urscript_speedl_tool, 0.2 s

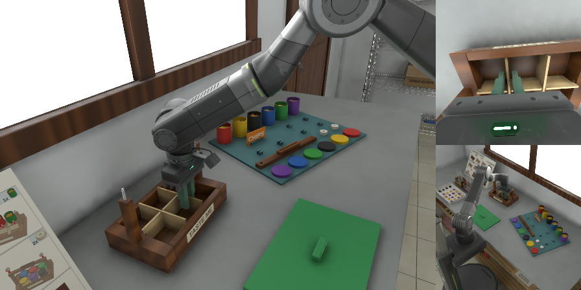R -101 477 590, 0 100 0, -47 0 -88, 16. Base. Camera 526, -3 48 88, 100 5 0

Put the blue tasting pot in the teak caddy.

speedl(in_tool([0.001, -0.001, -0.030, 0.00, 0.00, 0.00]), a=5)
rq_move(219)
set_base([0.000, 0.000, 0.00])
